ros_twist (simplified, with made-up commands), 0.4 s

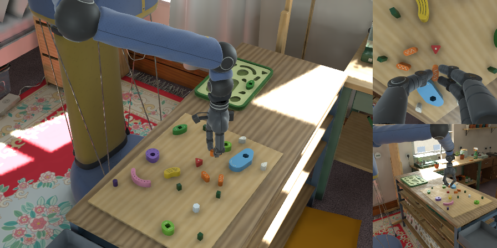R 785 -279 74, -1 0 -100, -72 70 0, 11, tips 0 -16 176, 15 17 178, -15 17 178. Base. Camera 1455 -1330 1185, -47 62 -63, 79 61 1

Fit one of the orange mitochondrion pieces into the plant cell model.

twist: {linear: {x: -0.067, y: 0.237, z: 0.008}, angular: {x: -0.01, y: 0.00, z: 0.30}}
gripper: {position: 0.000}
thumb: {thumb_x: 0.000, thumb_y: 0.000, thumb_z: 0.000}
index: {index_x: 0.000, index_y: 0.000, index_z: 0.000}
middle: {middle_x: 0.000, middle_y: 0.000, middle_z: 0.000}
cmd_vel: {linear: {x: 0.000, y: 0.000}, angular: {z: 0.000}}
